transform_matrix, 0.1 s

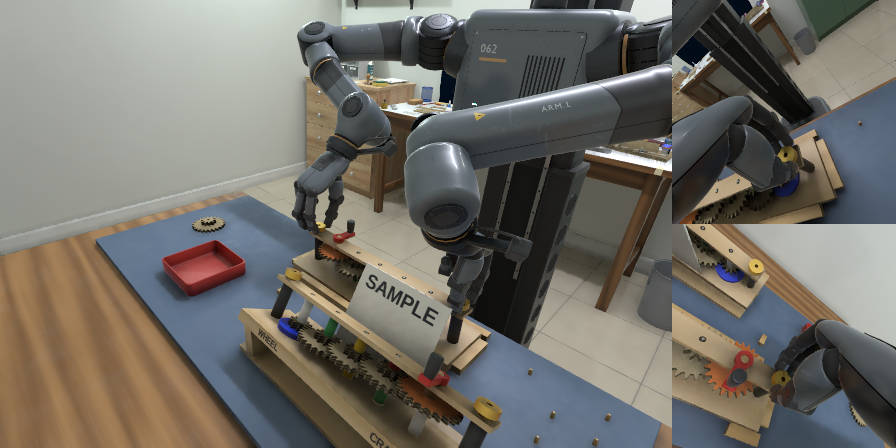R 503 -157 909, 0 -1 -100, 100 -8 0, 18, tips 17 30 123, 25 63 124, 6 64 124, -13 40 63. L 504 156 910, 1 1 -100, 99 17 1, 18, tips 17 -30 123, 25 -64 124, 6 -64 125, -13 -40 63. Camera 958 362 1260, -62 -64 -45, -73 68 3
right matrix: 0.080 0.997 -0.002 0.503 0.997 -0.080 -0.014 -0.157 -0.014 -0.001 -1.000 0.909; gripper: 0.018; thumb: 0.017 0.030 0.123; index: 0.025 0.063 0.124; middle: 0.006 0.064 0.124; ring: -0.013 0.040 0.063
left matrix: -0.170 0.985 0.010 0.504 0.985 0.170 0.007 0.156 0.005 0.011 -1.000 0.910; gripper: 0.018; thumb: 0.017 -0.030 0.123; index: 0.025 -0.064 0.124; middle: 0.006 -0.064 0.125; ring: -0.013 -0.040 0.063

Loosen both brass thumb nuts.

right matrix: -0.381 0.925 0.010 0.503 0.925 0.381 -0.003 -0.157 -0.006 0.008 -1.000 0.910; gripper: 0.003; thumb: 0.018 0.043 0.120; index: 0.024 0.056 0.122; middle: 0.006 0.059 0.122; ring: -0.013 0.040 0.061
left matrix: -0.592 0.806 0.008 0.505 0.806 0.592 0.002 0.156 -0.003 0.007 -1.000 0.912; gripper: 0.003; thumb: 0.018 -0.043 0.119; index: 0.024 -0.059 0.122; middle: 0.006 -0.056 0.122; ring: -0.013 -0.040 0.061
